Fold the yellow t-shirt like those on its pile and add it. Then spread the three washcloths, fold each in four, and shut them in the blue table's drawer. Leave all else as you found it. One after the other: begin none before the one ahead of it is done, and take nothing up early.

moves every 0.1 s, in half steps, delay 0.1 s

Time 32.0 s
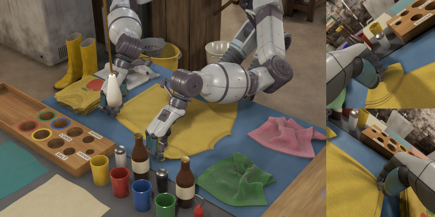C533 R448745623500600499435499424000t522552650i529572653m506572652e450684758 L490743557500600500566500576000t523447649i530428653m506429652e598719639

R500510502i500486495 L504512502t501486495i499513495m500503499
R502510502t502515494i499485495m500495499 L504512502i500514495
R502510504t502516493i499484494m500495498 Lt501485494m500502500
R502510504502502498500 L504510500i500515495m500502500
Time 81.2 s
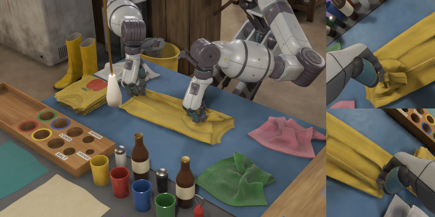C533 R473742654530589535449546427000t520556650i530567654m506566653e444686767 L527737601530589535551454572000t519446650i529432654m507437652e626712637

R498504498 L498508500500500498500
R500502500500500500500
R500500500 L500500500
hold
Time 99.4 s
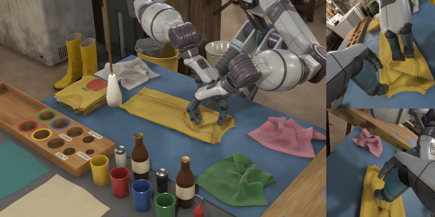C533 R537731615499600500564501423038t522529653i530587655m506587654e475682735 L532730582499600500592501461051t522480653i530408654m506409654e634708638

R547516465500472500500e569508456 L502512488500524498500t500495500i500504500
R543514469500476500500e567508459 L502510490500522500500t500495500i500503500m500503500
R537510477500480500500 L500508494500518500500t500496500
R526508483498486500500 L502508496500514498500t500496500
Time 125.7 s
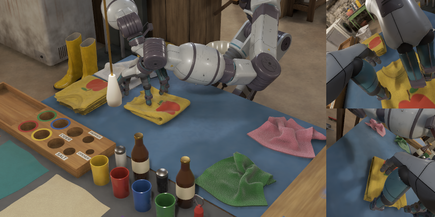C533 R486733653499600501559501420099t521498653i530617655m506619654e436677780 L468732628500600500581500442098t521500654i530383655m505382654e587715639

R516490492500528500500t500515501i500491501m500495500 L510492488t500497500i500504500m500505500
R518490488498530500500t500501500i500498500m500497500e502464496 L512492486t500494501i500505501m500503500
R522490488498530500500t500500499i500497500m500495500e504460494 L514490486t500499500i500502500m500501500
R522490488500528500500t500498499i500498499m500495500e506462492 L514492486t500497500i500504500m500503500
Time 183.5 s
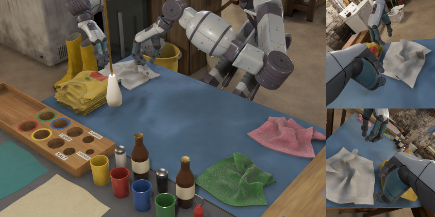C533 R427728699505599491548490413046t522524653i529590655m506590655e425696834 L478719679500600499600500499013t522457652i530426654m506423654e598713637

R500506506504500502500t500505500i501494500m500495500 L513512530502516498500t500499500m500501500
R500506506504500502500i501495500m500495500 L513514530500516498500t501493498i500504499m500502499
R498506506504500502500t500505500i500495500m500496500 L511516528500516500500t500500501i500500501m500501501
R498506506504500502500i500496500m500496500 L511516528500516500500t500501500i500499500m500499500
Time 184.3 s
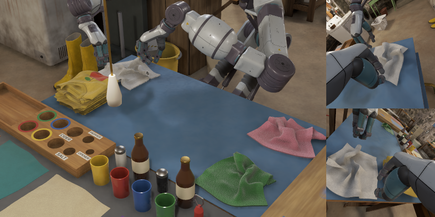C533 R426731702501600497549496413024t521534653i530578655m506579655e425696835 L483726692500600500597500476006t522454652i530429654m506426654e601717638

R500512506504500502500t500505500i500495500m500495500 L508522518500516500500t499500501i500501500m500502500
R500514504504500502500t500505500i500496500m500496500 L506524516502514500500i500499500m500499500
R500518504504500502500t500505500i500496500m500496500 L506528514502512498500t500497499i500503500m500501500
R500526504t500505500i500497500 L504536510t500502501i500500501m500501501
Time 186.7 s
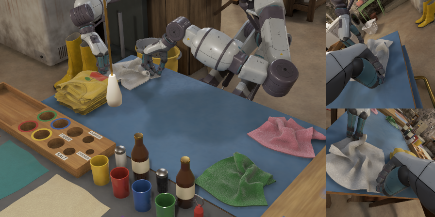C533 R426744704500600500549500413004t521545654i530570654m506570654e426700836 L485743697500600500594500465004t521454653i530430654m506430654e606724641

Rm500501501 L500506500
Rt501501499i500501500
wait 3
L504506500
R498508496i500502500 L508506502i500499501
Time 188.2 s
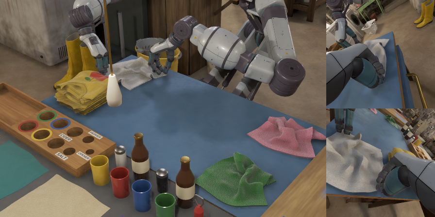C533 R425744701500600500549500413000t522549652i530568653m506567653e426700832 L493743700500600500594500465004t521454653i530430655m506430654e614723640

R496506488t500501500 L526506509
R498506488t499500500i500501500 L526506509
R496506490t499499500 L526506509i499499500
R496506490i500502501 L522506506
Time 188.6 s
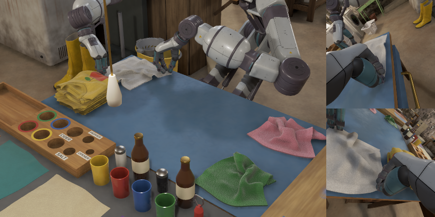C533 R425744699500600500549500413000t522549652i530566654m506567653e426700830 L498743702500600500594500465004t521454654i530430655m506430654e617723640

R496508492t500499501 L518506506m500499501
R498506494t500499501i500502501 L514506504
R498506496m500501501 L508506502t500502500
Rt499499500 L504508500
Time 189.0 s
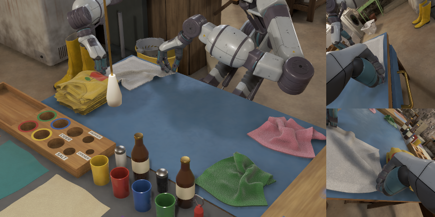C533 R424744697500600500549500413000t522548653i530567654m506567654e426700828 L502743703500600500594500465004t521454654i529429654m506429655e621722640

Rm500500501
Ri500501500 Li501500501
Lt500501500i501501501
R500502500 L500500498m499500500
R502486502 L496484496
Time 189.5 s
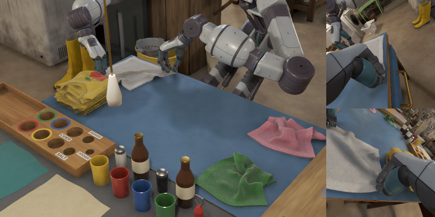C533 R424744697500600500549500413000t522548653i530568654m506566654e426700828 L502743703500600500594500465005t521455653i530430655m506429655e621722640

R506470506 L490468494
R514462512 L482462490t500499500m501500500
R522464522502500498500t500498501i500502501m500504500 L474466483i500500499
R531470535 L463472473
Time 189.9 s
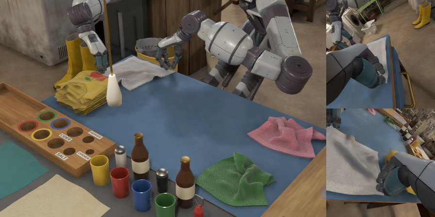C533 R427738699500600500549500413000t521548653i530568654m506567655e425698831 L499736702500600500594500465005t521455653i530430655m506429655e616720639

R539476541t500498500m500503500e499488546 L451474467
R545480547e499486554 L443480463
R549482551e501490556 L439484463
R549490553e505498558 L439490461500500500500
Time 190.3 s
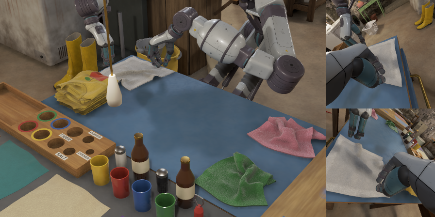C533 R434733707500600500549500413004t521546653i530570655m506570655e425696839 L490732695500600500593500465004t521454653i530430654m506429655e608719638

R549494551e507498556 L439496461
R549500551e507498552 L439502459
R551506553e509500554 L439506459
R551510553e511502554 L437510459
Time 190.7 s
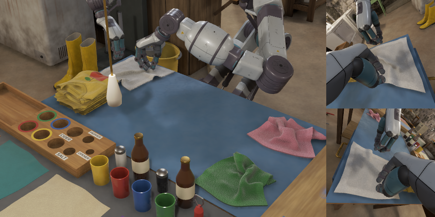C533 R446732720500600500549500413004t521545653i530570655m506570655e426695854 L475731685501600501593499464004t521454653i530430654m506429655e596719639

R551512553e511498554 L437512461
R547518549 L443518465
R539522541 L453522469
R527526529 L467524475
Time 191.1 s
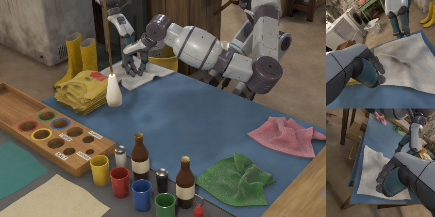C533 R456735731500600500549500413004t521545653i530570655m506570655e429695864 L463734677501600501593499464004t521454653i530430654m506429655e587721641

R518530518500500500500 L478530486
R510532510 L488534492
R506530506 L494528496
R502516502 L498514500
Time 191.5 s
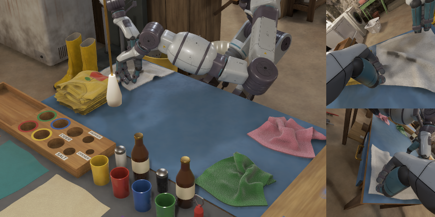C533 R460741735500600500549500413004t521545653i530570655m506570655e430698868 L458740673501600501594499465004t521454653i530430654m506429655e586723642

L500504500
hold
hold
R500502500
R500504500 L500504500
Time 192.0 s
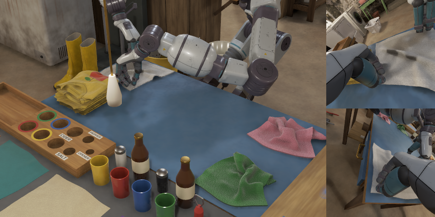C533 R460742735500600500549500413004t521545653i530570655m506570655e430698868 L458741673500600500594500465004t521454653i530430654m506429655e586723642

R500506500 L500506500
L500506500
R500504500 L500506500
R500506500 L502506500
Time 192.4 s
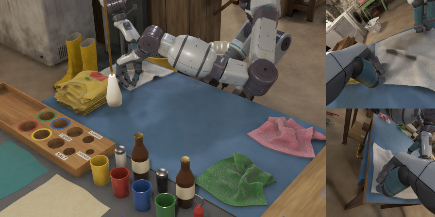C533 R460743735500600500549500413004t521545653i530570655m506570655e430698868 L458742673500600500594500465004t521454653i530430654m506429655e586724642

R500508500 L500506500
R500506500 L500506500i499500500
R500506500
Rt500501500i500500499 Lm499500500
hold
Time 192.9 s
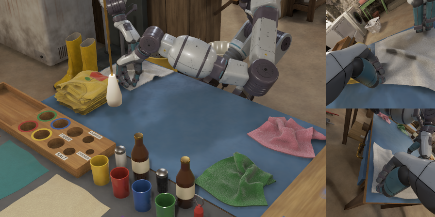C533 R460744735500600500549500413004t521545653i530570655m506570654e430699868 L458743674500600500594500465004t521454653i529430654m506430655e587724642

hold
Lt500501500i500499501
L500506498
R498506500 L502506492m501500500
Ri500500501 L506506486i501498500
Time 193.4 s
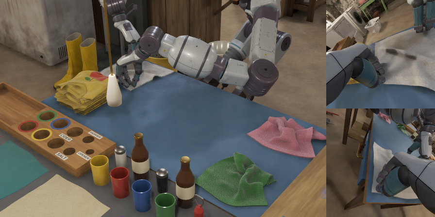C533 R460744735500600500549500413004t521546653i530570654m506570654e430699868 L459743673500600500593500464004t521454653i529430655m505430655e587724642

L508506480
R498506502t501500500 L511508476
L511506476
R500506502 L511506476
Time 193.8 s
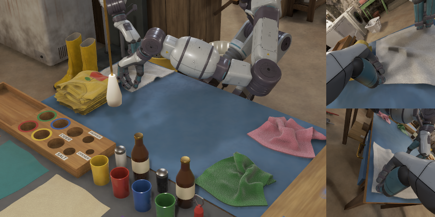C533 R460744735500600500549500413004t521546653i530570655m506570654e431699868 L461743669500600500594500465004t521454653i530429655m506430654e590724642

R500506502 L511508476
R498506504 L511508474t500501500i500501500
L511508474
L509508476m499500500
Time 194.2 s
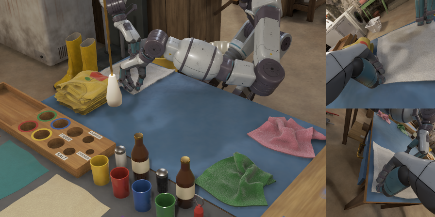C533 R460744736500600500549500413003t522546653i530570655m506570654e431699869 L463743664500600500593500464004t521454653i530430655m506430654e593723641

R500506502t500499501 L506508482i499500500
L504508486
Lm500499500
hold
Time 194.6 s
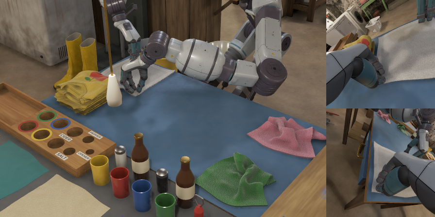C533 R460744736500600500549500413003t522546654i530570655m506570654e431699869 L464743662500600500593500464004t522454653i529430655m505430654e594723641

hold
R500486498i500500499 L504486494
R500468494m499500500 L508466488
R500460486t500499500 L512454480
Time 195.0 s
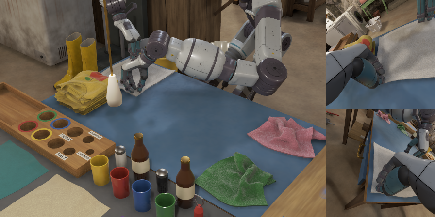C533 R460741736500600500549500413004t522546654i530570654m506570654e430698868 L465739660500600500594500465005t521455653i529430655m505429654e594721640

R502466484m500499500 L517458474500498498500
R502472478i500500501m501500500 L523462462500496498500t500499500
R503478474 L527468453500494500500
R503482470t500501499 L531470443500492500500
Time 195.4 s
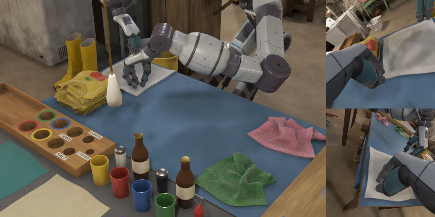C533 R460734731500600500549500413005t521545654i530570655m506570654e428696862 L470731653501600500594499467004t522454653i529430655m505429654e598717638

R503484468 L535472435500492500500
R505484466e491490462 L538474427500492500500e538474489
R505486464 L538478423500492500500e538476491
R505488462 L540480417498492500500e536476491
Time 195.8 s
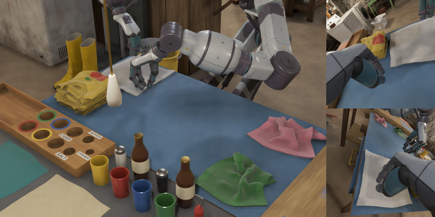C533 R461731724500600500549500413003t522546653i530570655m506570654e427695854 L478725638500600500596500473004t522454653i529430655m505429654e606712636

R505492462 L542484415500494498500e536478493
R505492460 L544484413500494498500
R503492460 L544486411500492500500
R505494460 L542490411498492500500
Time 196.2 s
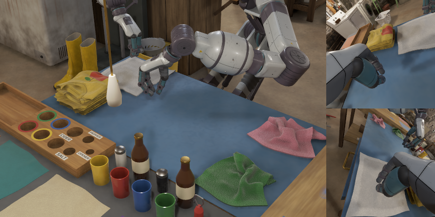C533 R462729716500600500549500413003t522546653i530570655m506570654e426695848 L487722621501600500597499477004t522454653i529430655m505429654e612708635

R505496460 L542492413498492500500
R503496460 L542494415500494500500
R503496460500500500500 L542496417500494500500
R503496460 L542498419498492498500e518482496
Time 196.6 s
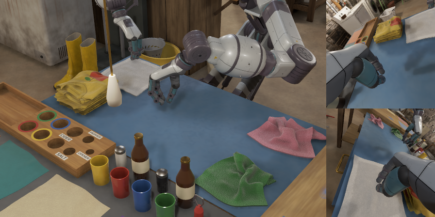C533 R463728707500600501549500413003t522546653i530570655m506570654e425695836 L497720601500600501599500483004t522454653i529430655m505429654e618705634

R503498460 L540500421498492498500
R503498460e499492462 L542500421498492500500
R501500458 L542502419498492500500
R501498456 L544502415500494500500
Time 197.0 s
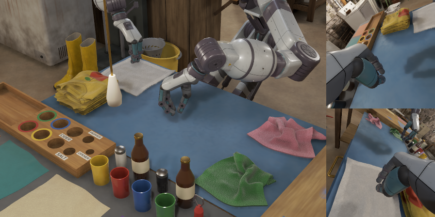C533 R464728698500600501549501413003t522546653i530570655m506570654e425694827 L507720583501600500599499489004t522454653i529430655m505429654e620702634

R501498456 L544504415500494500500
R499498456 L544504413498492500500
R501500456 L544504415498492500500
R501500456 L544506415498492498500e486480496
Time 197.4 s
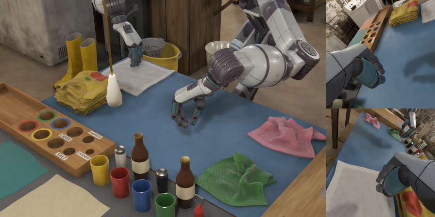C533 R464727688500600501549501413003t522546653i530570655m506570654e426695817 L517721565500600501600500494004t522454653i529430655m505429654e618700633

R501498456 L544506415498494498500
R499498456 L542508417498494500500
R499500456 L540510421498492500500
R499500456 L538510425498492498500
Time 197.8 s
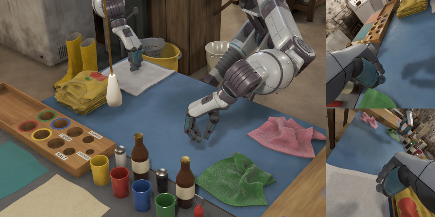C533 R464727679500600501549501413003t522546653i530570655m506570654e428694808 L527723547500600501600500499004t522454653i529430655m505429654e612696632

R499500456 L536508429498492498500
R499500456e509490460 L534510433498492498500
R501500456 L531512437496494500500
R501498460 L527514447496494500500
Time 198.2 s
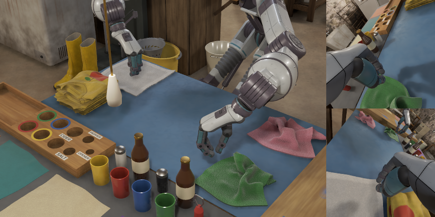C533 R464727670500600501549501413003t522546653i530570655m506570654e429694801 L534725534500600501600500504004t522454653i529430655m505429654e604690631

R503500464 L521514456498494498500
R501500470 L517516464
R501500476 L508514482e422424512
R500500482 L502508496e462462509
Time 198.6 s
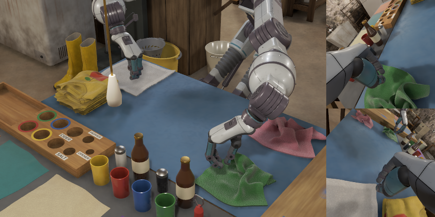C533 R465727662500600501549501413003t522546653i530570655m506570654e432693792 L539730526500600501600500507004t522454653i529430655m505429654e586674632

R502500484 Le484488506
R502498486 L500498496498500498500
R500500492
hold
